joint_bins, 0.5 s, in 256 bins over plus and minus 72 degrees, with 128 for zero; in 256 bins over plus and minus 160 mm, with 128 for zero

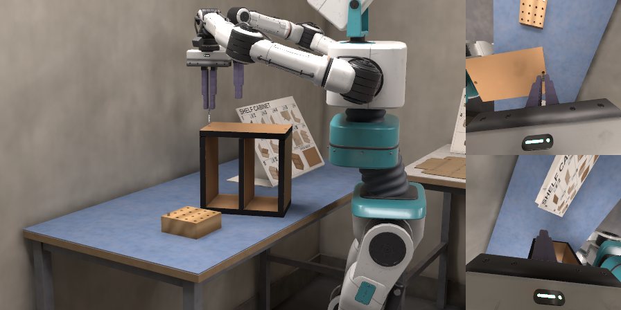R joints 111 47 -91 93 105 -104 -42, 471 -251 322, 0 0 -100, -100 0 0, 0. L joints 107 2 -87 61 102 -101 -29, 509 -11 318, 0 0 -100, 100 0 0, 8. Torso joints 379. Base. Camera -29 2007 605, 22 -95 -21, -97 -22 0

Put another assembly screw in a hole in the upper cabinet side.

128 128 128 128 128 128 128 2 126 129 127 131 127 130 129 0 128 128 128 128
